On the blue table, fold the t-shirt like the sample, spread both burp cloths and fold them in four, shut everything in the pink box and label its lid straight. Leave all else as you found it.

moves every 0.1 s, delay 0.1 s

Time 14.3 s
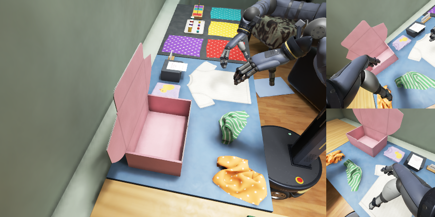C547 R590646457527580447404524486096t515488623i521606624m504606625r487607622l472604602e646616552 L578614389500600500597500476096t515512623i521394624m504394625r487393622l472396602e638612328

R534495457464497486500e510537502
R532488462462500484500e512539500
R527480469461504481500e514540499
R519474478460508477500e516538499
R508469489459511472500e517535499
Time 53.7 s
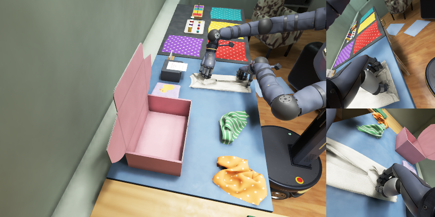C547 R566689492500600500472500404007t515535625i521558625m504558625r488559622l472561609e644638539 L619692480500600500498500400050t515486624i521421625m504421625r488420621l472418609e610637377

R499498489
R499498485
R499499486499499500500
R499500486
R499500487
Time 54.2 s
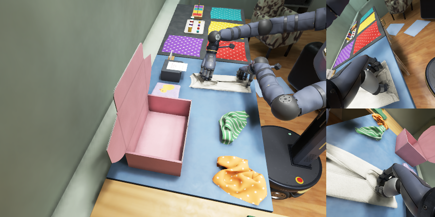C547 R566689486500600500473500404008t515535625i521558625m504558625r488559622l472561609e643638536 L619692480500600500498500400050t515486624i521421625m504421625r488420621l472418609e610637377

R499500486
R498501486
R498501487e496497494
R499501486 Lt499500500
R499501486
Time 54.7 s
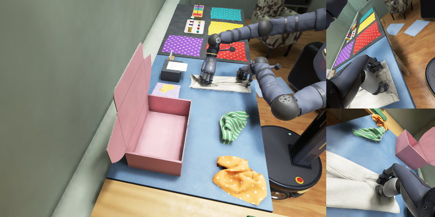C547 R565689478500600500473500404008t515535625i521558625m504558625r488559622l472561609e641637532 L619692480500600500498500400050t515486624i521421625m504421625r488420621l472418609e610637377

R499502486
R499502487
R498501488
R498496490
R498490492 Lt500500501
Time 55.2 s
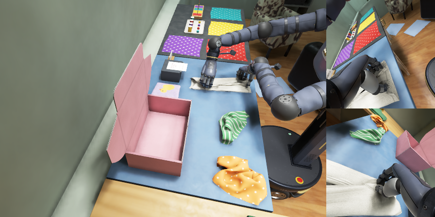C547 R564690471500600500473500404008t515535625i521558625m504558625r488559622l472561609e639637527 L618692480500600500498500400050t514486624i521421625m504421625r488420621l472418609e610637377

R498487496500502501500
R498487499500503501500 Lt501500500m499500500
R498487501500504500500
R498487502500505500500
R497488503500505500500
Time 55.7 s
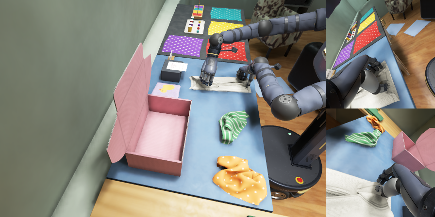C547 R563683470500600500468500405008t515535625i521558625m504558625r488559622l472561609e639635528 L619692480500600500498500400050t515486625i521421625m503421625r488420621l472418609e610637377

R497488503500505500500
R496487505500505500500 Lm501500500
R496487507500505500500
R496488509500505500500
R497489509500504500500
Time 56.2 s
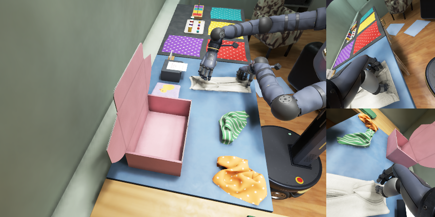C547 R561676473499600500459500409008t515535625i521558625m504558625r488559622l472561609e639632531 L618692480500600500498500400050t515486624i521421625m504421625r488420621l472418609e610637377

R498493506 Lm500499500
R499497502500501500500
R500500500
hold
hold
hold
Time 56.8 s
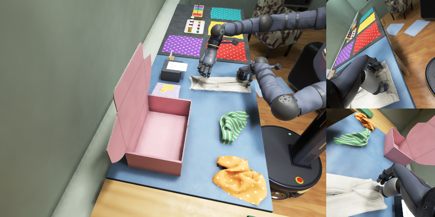C547 R560674475499600500456499410008t515535625i521558625m504558625r488559622l472561609e639631532 L619692480500600500498500400050t515486624i521421625m504420625r488420621l472418609e610637377

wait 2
R501500501
Lm500501500
R500500500
hold
R500502503500497500500
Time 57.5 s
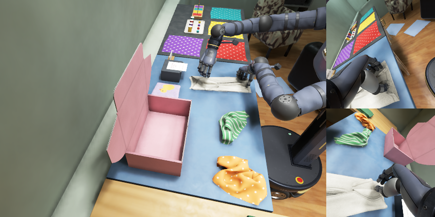C547 R560674475500600500456499410008t515535625i521558625m504558625r488559622l472561609e639631532 L619692480500600500498500400050t515486624i521421625m504421625r488420621l472418609e610637377

R501505510500493500500
R502508515500489499500
R501510515500488500500
R501511512500488500500 Lm500499500
R501511510500489500500
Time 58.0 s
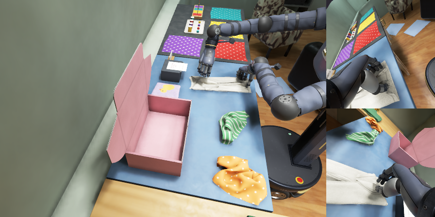C547 R561678481500600500471500404008t515535625i521558625m504558625r488559622l472561609e639631531 L618692480500600500498500400050t515486624i521421625m504421625r488420621l472418609e610637377

R501512508500492500500
R501514507
R501515506
R500516505501500500500
R500516504e500502497
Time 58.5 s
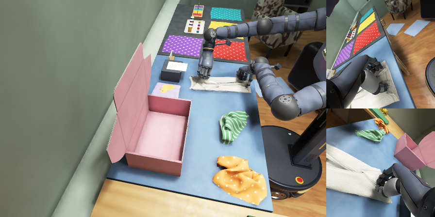C547 R561685485500600500481500402008t515535625i521558625m504558625r488559622l472561609e638633528 L619692480500600500498500400050t515486624i521421625m504420625r488420621l472418609e610637377

R501516504e500502499
R501512504
R500507503
hold
Lt500501499
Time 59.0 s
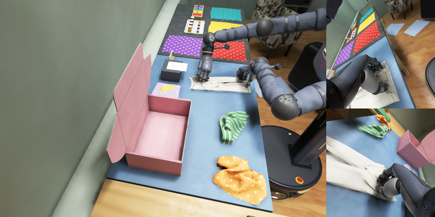C547 R561691487500600500481500402008t515535625i521558625m504558625r488559622l472561609e638635527 L619692480500600500498500400050t515486624i521421625m504420625r488420621l472418609e610637377

Lm500501500
R501500501
R501500506
R501501511i501501500 Lt500500501
R502501513m500500501 Lt500499501
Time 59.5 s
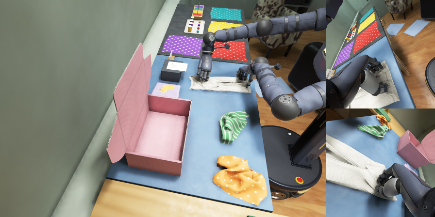C547 R561691488500600500481500402008t515535625i521558625m504558625r488559622l472561609e639635528 L619692480500600500498500400051t515486624i521421625m504421625r488420621l472418609e610637377

R502501513
R502501515
R502501514500500499500
R501499510
R500495507i499500500
